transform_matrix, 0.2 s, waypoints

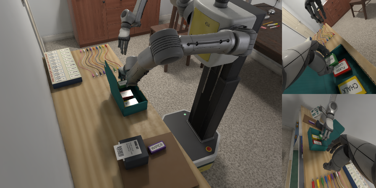R 449 -330 179, 14 22 -97, 49 83 26, 45, tips 14 20 134, 25 81 136, 7 81 135, -11 44 72. L 521 -88 115, 9 1 -100, -8 100 0, 43, tips 15 -30 133, 25 -89 135, 7 -89 135, -11 -47 60. Base. Camera 778 806 911, -27 -67 -69, -94 35 3
right matrix: -0.859 0.493 0.135 0.449 0.511 0.829 0.224 -0.330 -0.001 0.262 -0.965 0.179; gripper: 0.045; thumb: 0.014 0.020 0.134; index: 0.025 0.081 0.136; middle: 0.007 0.081 0.135; ring: -0.011 0.044 0.072
left matrix: -0.992 -0.078 0.094 0.521 -0.078 0.997 0.007 -0.088 -0.095 -0.001 -0.996 0.115; gripper: 0.043; thumb: 0.015 -0.030 0.133; index: 0.025 -0.089 0.135; middle: 0.007 -0.089 0.135; ring: -0.011 -0.047 0.060
base: 0.000 0.000 0.000

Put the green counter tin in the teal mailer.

right matrix: -0.859 0.493 0.135 0.449 0.511 0.830 0.224 -0.329 -0.001 0.261 -0.965 0.179; gripper: 0.046; index: 0.026 0.081 0.136; middle: 0.007 0.082 0.135; ring: -0.011 0.044 0.071
left matrix: -0.992 -0.078 0.095 0.522 -0.078 0.997 0.006 -0.088 -0.095 -0.001 -0.996 0.085; gripper: 0.028; thumb: 0.016 -0.047 0.129; index: 0.025 -0.079 0.135; middle: 0.007 -0.081 0.134
